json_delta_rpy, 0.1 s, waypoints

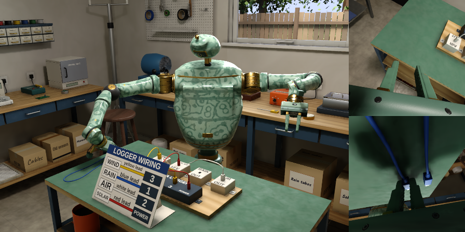R 362 -477 899, -56 33 -76, -50 -87 -1, 12. L 520 364 1106, 67 -19 -71, -27 -96 1, 32. Base. Camera 1916 20 1603, -95 -11 -30, -11 99 -3

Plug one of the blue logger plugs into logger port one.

{"right": {"position": {"x": 5.1, "y": 1.4, "z": 14.1}, "rotation": {"roll": -0.1, "pitch": 0.0, "yaw": -0.7}, "grip": 0.00}, "left": {"position": {"x": 0.0, "y": 0.4, "z": 0.6}}, "base": {"forward": -0.3, "left": 0.1, "turn_left": 0.0}}
